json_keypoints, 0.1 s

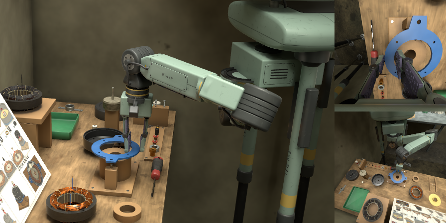R 548 18 113, 0 0 -100, 93 -37 0, 27. Base. Camera 946 1387 768, -31 -88 -36, -95 31 6
{"arm": {"points": [548.3, 17.0, 233.2, 526.4, 26.3, 113.3, 570.1, 8.7, 113.2]}, "base": [0.0, 0.0, 0.000]}

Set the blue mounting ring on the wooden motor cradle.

{"arm": {"points": [547.4, 17.3, 225.2, 538.9, 21.2, 105.2, 557.5, 13.8, 105.3]}, "base": [-0.1, 0.3, 0.000]}
